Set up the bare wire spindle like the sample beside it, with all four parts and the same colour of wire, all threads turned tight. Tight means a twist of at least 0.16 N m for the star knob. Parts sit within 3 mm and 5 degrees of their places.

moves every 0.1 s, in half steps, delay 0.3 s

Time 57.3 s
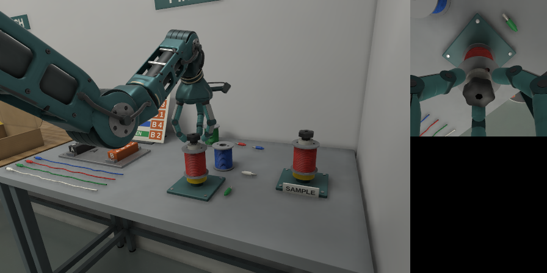C518 R494551420499600500477500403048t500472651i525514652m466520654e460519350

R532500512t500480501i517510501m491505498
R526500524t500481500i517510500m490506498
R519498537t500485500i514508500m492505499
R525498539
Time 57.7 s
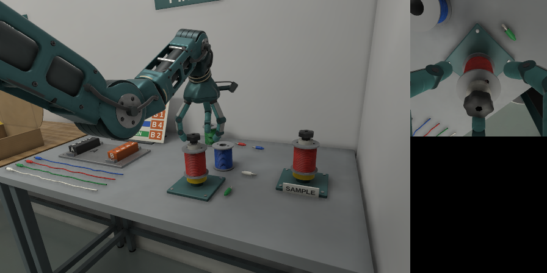C518 R499551422499600500477500403090t500450653i542524653m447531651e463516352

R534500531m502499501
R543500508m505497502
R545500487m509495503
R540500464m512493504
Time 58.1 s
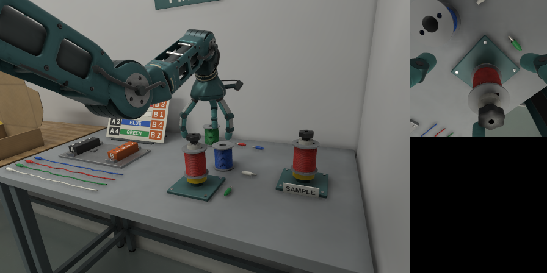C518 R504551429500600500477500403119t500436653i555532653m434538649e466507357

R532500445m514492504
R515504427m512493502
R490508427
R464506460m496502500
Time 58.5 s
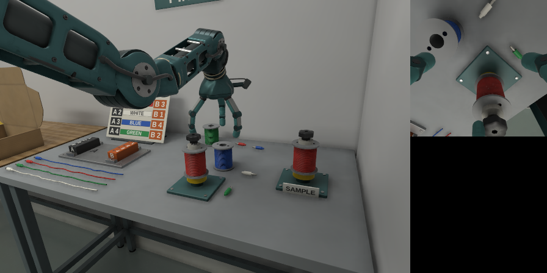C518 R509550428501600502473502404110t500435653i555532653m447531653e469507355

R452504493m495503500
R451504522m495503500
R460504538m494504499
R477500554m496502499
